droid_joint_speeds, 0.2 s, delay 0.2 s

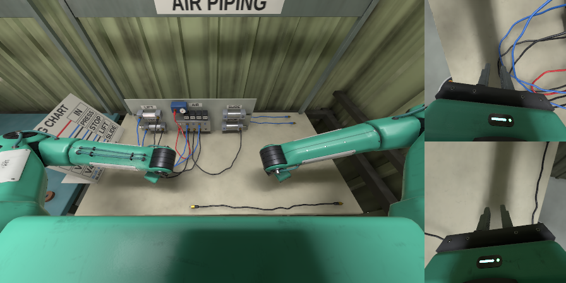R joints 88 47 -123 134 -126 95 -18, 398 -290 111, 19 -46 -87, -92 -38 0, 24. L joints 68 45 -102 134 49 -109 158, 392 251 110, 20 45 -87, 92 -39 0, 24. Torso joints 768. Base. Head 0 53. Camera 129 0 690, 60 0 -80, 0 -100 0

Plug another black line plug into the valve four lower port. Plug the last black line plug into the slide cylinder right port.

[-0.15, 0.23, -0.06, 0.12, 0.08, 0.06, 0.63, 0.78, -0.19, 0.23, -0.03, -0.01, -0.05, 0.05, 0.37, 0.78, 0.009, 0.000, 0.000, 0.00, 0.00, 0.00]
